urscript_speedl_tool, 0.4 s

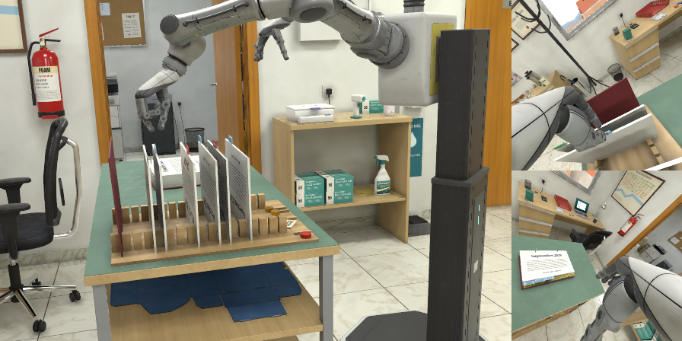R 54 50 2036, 0 100 0, -81 0 58, 104, tips 9 -10 133, 25 112 135, 7 113 135, -11 113 131. L -268 200 1414, 6 100 2, 93 -6 36, 1, tips 16 -38 134, 17 -63 136, 7 -47 80, -11 -43 71. Base. Camera 1333, -1 23 97, 100 3 0

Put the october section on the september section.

speedl(in_tool([0.000, 0.000, 0.000, 0.00, 0.00, 0.00]), a=5) # right
rq_move(0) # right
set_thumb([0.000, 0.000, 0.000]) # right
set_index([0.000, 0.000, 0.000]) # right
set_middle([0.000, 0.000, 0.000]) # right
set_ring([0.000, 0.000, 0.000]) # right
speedl(in_tool([-0.091, -0.027, 0.052, 0.13, -0.01, 0.29]), a=5) # left
rq_move(253) # left
set_thumb([0.000, 0.000, 0.000]) # left
set_index([0.000, 0.000, 0.000]) # left
set_middle([0.000, 0.000, 0.000]) # left
set_ring([0.000, 0.000, 0.000]) # left
set_base([0.000, 0.000, 0.000])
